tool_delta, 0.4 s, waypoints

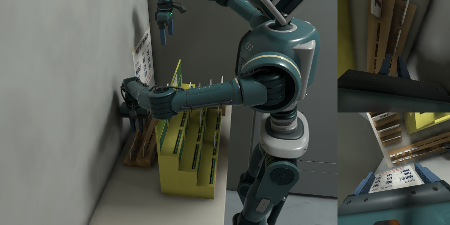R -39 575 1460, 1 100 0, -27 0 -96, 110. L -176 840 1131, 0 100 -1, -98 0 18, 20. Base. Camera 922, -3 56 83, 100 6 0

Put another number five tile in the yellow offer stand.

R500500500 L498500518499499500500 B500500500
